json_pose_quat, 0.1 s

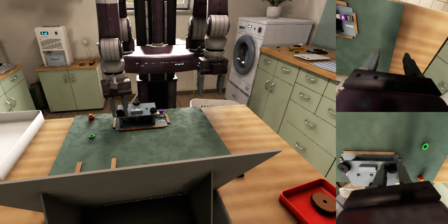R 372 -199 85, -1 0 -100, 20 -98 -1, 32. L 380 136 148, 0 0 -100, 0 100 0, 65. Base. Camera 1026 -135 444, -86 15 -49, 17 99 1
{"right": {"position": [0.372, -0.199, 0.085], "rotation": [0.002, -0.995, -0.100, 0.003], "gripper": 0.032}, "left": {"position": [0.380, 0.136, 0.148], "rotation": [0.001, -0.002, -1.000, 0.001], "gripper": 0.065}, "base": [0.000, 0.000, 0.000]}

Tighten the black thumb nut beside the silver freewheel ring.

{"right": {"position": [0.373, -0.199, 0.084], "rotation": [0.002, -0.980, -0.199, 0.004]}}
